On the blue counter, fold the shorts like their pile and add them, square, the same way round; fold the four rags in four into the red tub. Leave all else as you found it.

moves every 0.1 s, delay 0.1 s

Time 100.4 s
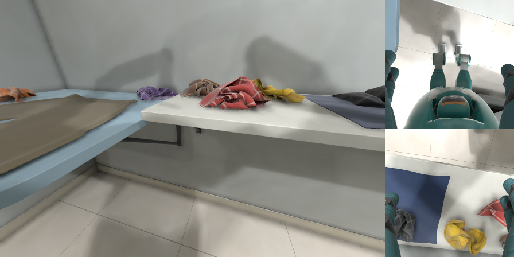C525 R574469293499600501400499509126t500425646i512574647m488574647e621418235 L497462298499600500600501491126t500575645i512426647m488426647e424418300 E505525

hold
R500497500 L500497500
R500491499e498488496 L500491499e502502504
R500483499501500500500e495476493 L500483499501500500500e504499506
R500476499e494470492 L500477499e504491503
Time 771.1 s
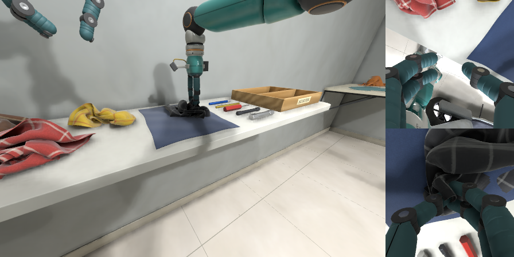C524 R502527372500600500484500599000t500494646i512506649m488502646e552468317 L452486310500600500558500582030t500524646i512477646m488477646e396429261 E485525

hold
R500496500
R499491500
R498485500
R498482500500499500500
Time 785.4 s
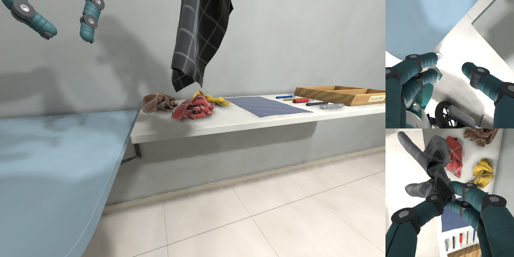C526 R507444338492595530475469592000t500494646i512506649m488502646e577421302 L453487309500600500557500582030t500524646i512477646m488477646e397430259 E485525

B503514509
B503517511
B504520513
B505522514
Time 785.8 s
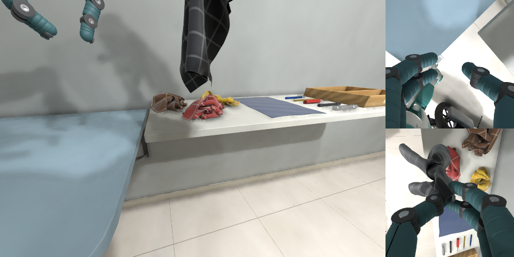C525 R505443338492595530475469592000t500494646i512506649m488501646e576420301 L450487310500600500558500582030t500524646i512477646m488477646e396429261 E485525

B506525516
B506528518
B507530520
B507532521
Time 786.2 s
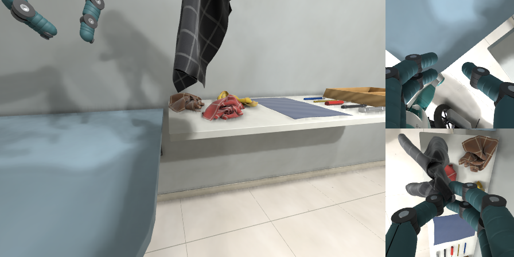C525 R502441342492595530475469592000t500494646i512506649m488501646e574418306 L447485313500600500557500582030t500524646i512477646m488477646e394427264 E485525

B507534522
B507536523
B508537524
B508537525
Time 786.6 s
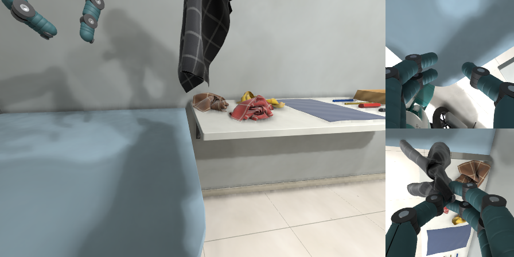C524 R504443338492595530475469592000t500494646i512506649m488501646e576420301 L449487309500600500558500582030t500524646i512477646m488477646e396429261 E485525

B508538525
B508538525
B508538525
B508538525
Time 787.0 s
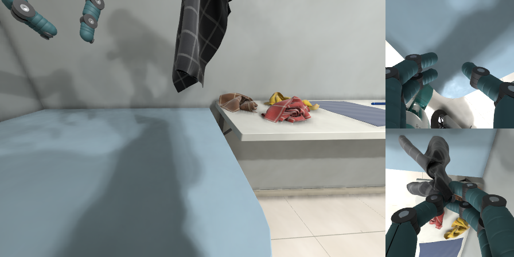C525 R502442334491595530473469591000t500494646i512506649m488501646e575419299 L447486305500600500556500583030t500524646i512477646m488477646e395428255 E485525

B508537524
B508536523
B508535523
B508534522
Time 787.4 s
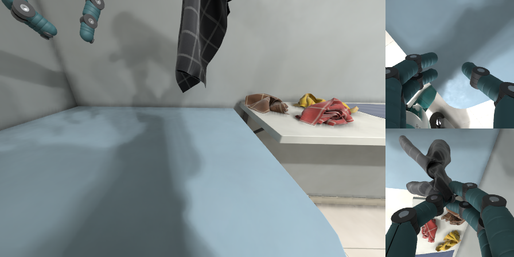C526 R503443336492595530474469591000t500494646i512506649m488501646e576420301 L448486307500600500556500583030t500524646i512477646m488477646e396429257 E485525

B507532521
B506529519
B506527518
B505524516
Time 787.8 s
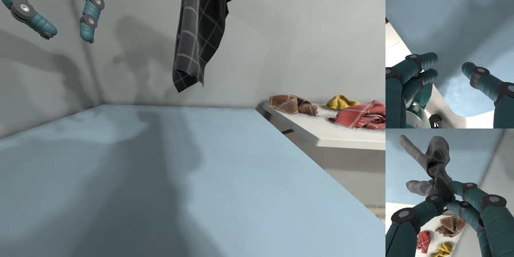C525 R505445337492595530475469592000t500494646i512506649m488501646e576422301 L450488309500600500557500582030t500524646i512477646m488477646e396431260 E485525

B505521514
B504519512
B504516510
B503512508
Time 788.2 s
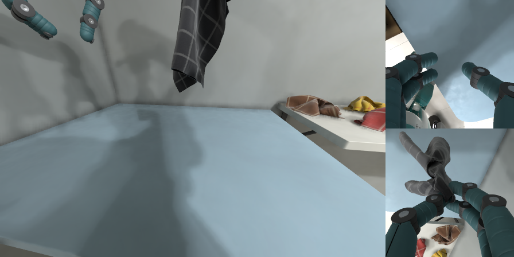C525 R508443336492595530475469592000t500494646i512506649m488501646e579420299 L453487308500600500558500582030t500524646i512477646m488477646e399429258 E485525

B502509506
B501505504
hold
hold
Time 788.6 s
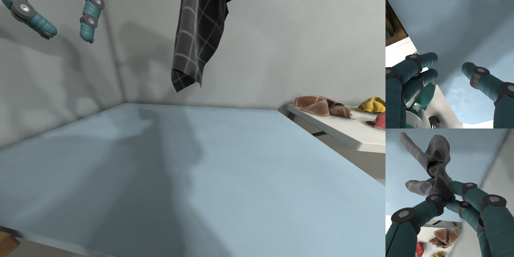C525 R507442337492595530475469592000t500494646i512506649m488501646e577419302 L452486309500600500557500582030t500524646i512477646m488477646e397429260 E485525

hold
hold
hold
hold
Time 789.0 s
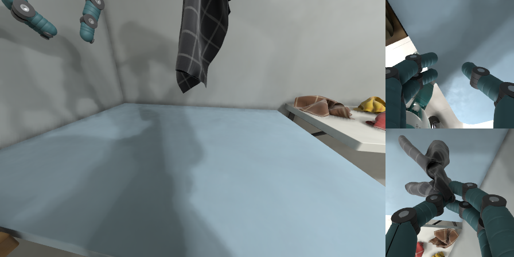C525 R507442337492595530475469592000t500494646i512506649m488501646e576419302 L452486309500600500557500582030t500524646i512477646m488477646e396429260 E485525

hold
E507488
E520465
E534442
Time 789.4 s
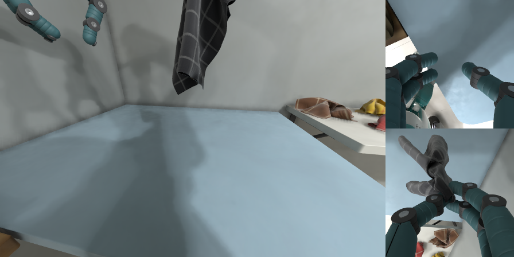C525 R508443337492595530476469592000t500494646i512506649m488501646e577420301 L453486310500600500558500581030t500524646i512477646m488477646e397429260 E486524

E539434
E530449
hold
hold
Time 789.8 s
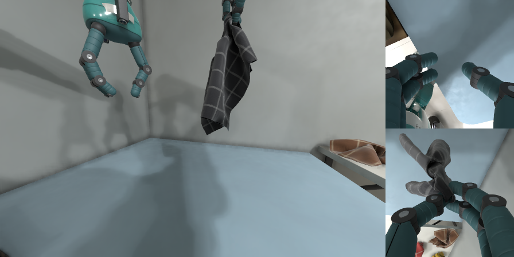C510 R522449337496595531489469594000t500494646i512506649m488501646e585427291 L464493317500600500569500572030t500524646i512477646m488477646e401436276 E494509

hold
hold
hold
hold
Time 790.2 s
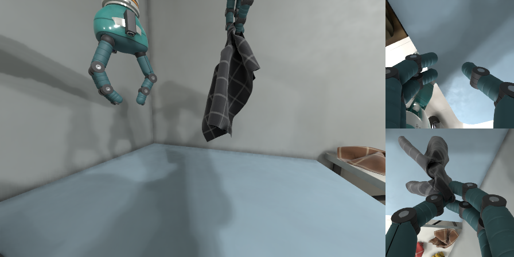C508 R525447335497595531491469595000t500494646i512506649m488501646e587424287 L467491316500600500571500571030t500524646i512477646m488477646e403433277 E495508

hold
hold
hold
hold
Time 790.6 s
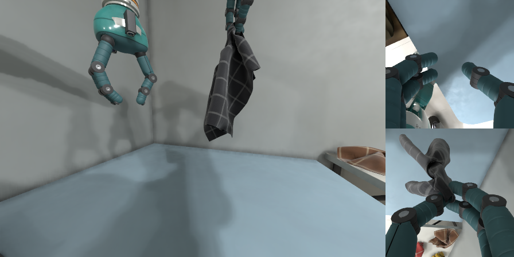C508 R525447335497595531491469595000t500494646i512506649m488501646e588424287 L467491316500600500571500571030t500524646i512477646m488477646e403433277 E495508

hold
hold
hold
hold
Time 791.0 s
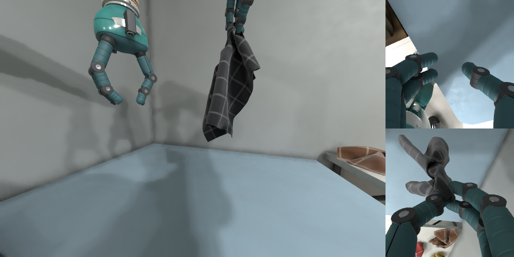C508 R525447335497595531491469595000t500494646i512506649m488501646e588424287 L467491316500600500571500571030t500524646i512477646m488477646e403433277 E495508

hold
hold
hold
hold
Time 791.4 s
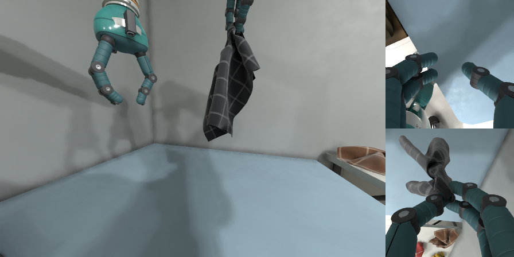C508 R525447335497595531491469595000t500494646i512506649m488501646e588424287 L467491316500600500571500571030t500524646i512477646m488477646e403433277 E495508

hold
hold
hold
hold
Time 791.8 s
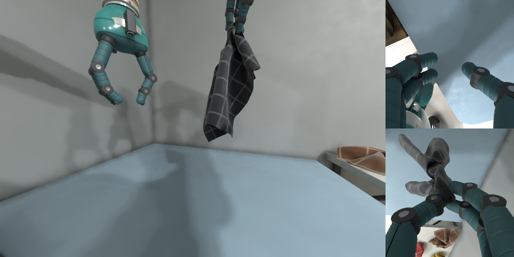C508 R525447335497595531491469595000t500494646i512506649m488501646e588424287 L467491316500600500571500571030t500524646i512477646m488477646e403433277 E495508

hold
hold
hold
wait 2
R501498501500499500500 L502500502500498497500
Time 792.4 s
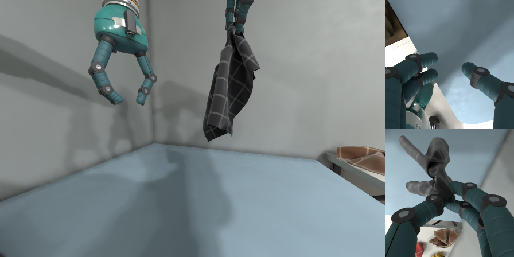C508 R525447335497595531491469595000t500494646i512506649m488501646e588424287 L467491316500600500571500571030t500524646i512477646m488477646e403433277 E495508

R501496501501498499500 L505499503500497493500
R501494502502496498500 L507499505499495489500
R502492502502495498500 L509499507499493486500
R503492502502495499500 L510499507499493485500
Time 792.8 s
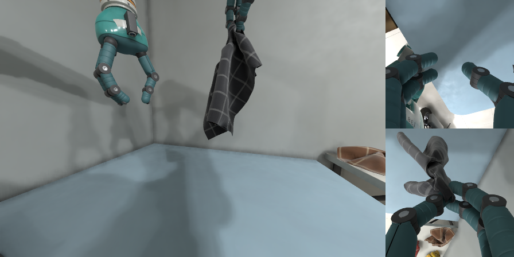C508 R526445335498595532487468594000t500494646i512506649m488501646e587424287 L469490318513599500566492575030t500524646i512477646m488477646e401435276 E495508

R503492502502495498500 L510498507499493485500
R503492502502495498500 L510499507499493485500
R502491503502495498500 L510499507500492485500
R503492503502495498500 L510500507500492485500
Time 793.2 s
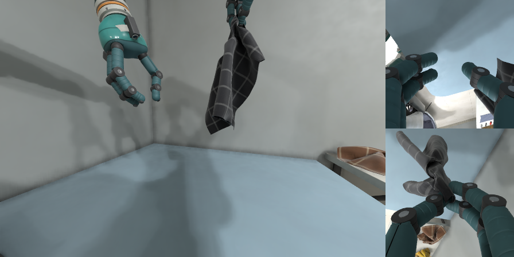C508 R527441336497594535479465591000t500494646i512506649m488501646e587423287 L474490321535594501553479582030t500524646i512477646m488477646e396440275 E495508

R503492502501495498500e500493495 L510499506499493485500
R503492502501495498500e501491493 L509500506497494485500
R502491503502495498500e501493494 L507501506495494486500
R502492503502495499500 L506503506494494486500
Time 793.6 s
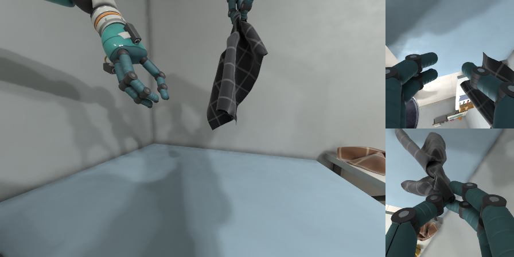C508 R528438337497593537471464588000t500494646i512506649m488501646e587420285 L479490324555584504539471588030t500524646i512477646m488477646e391445273 E495508

R503492503502495499500 L506502505495494485500
R503492503502495498500 L506502505495494485500
R502492502502495498500 L506502505494495485500
R502492502502495498500 L506502505494495485500
